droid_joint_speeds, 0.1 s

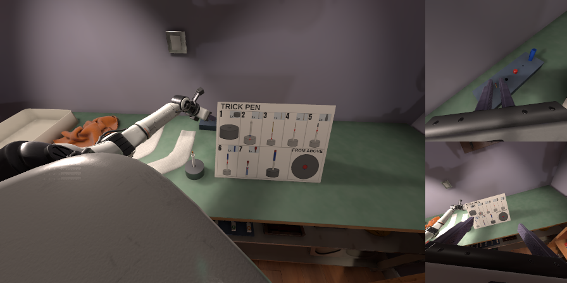R joints 98 59 -33 128 -74 89 59, 366 -139 504, 58 57 -58, 46 -82 -34, 128. L joints 22 50 -6 68 -124 45 -10, 623 584 58, 74 8 -67, 11 -99 0, 18. Torso joints 382. Head 46 43. Camera 127 60 556, 50 53 -68, 72 -69 0

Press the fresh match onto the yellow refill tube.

[0.00, 0.00, 0.00, 0.00, 0.00, 0.00, 0.00, 0.00, -0.01, 0.01, 0.01, 0.00, 0.01, 0.00, -0.01, 1.00, 0.000, 0.00, 0.00]
